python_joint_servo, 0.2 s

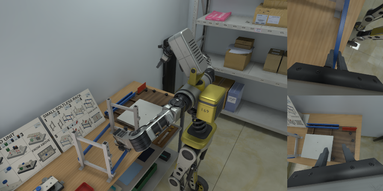R joints 77 66 -51 111 -98 87 22, 489 -283 1179, 52 19 -84, 34 -94 0, 44. L joints 94 89 -128 110 -83 48 -66, 313 366 872, 6 -32 -94, -98 -18 0, 12. Torso joints 483. Base. Camera -370 1062 1943, 51 -66 -55, -81 -59 -3
right.servo_j([1.346, 1.145, -0.884, 1.936, -1.714, 1.515, 0.384])
right.gripper.move(0.044)
left.servo_j([1.641, 1.545, -2.241, 1.925, -1.440, 0.843, -1.158])
left.gripper.move(0.012)
torso.move(0.483)
base.move(0.000, 0.000, 0.000)

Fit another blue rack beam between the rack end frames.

left.servo_j([1.628, 1.534, -2.246, 1.917, -1.439, 0.823, -1.157])
left.gripper.move(0.000)
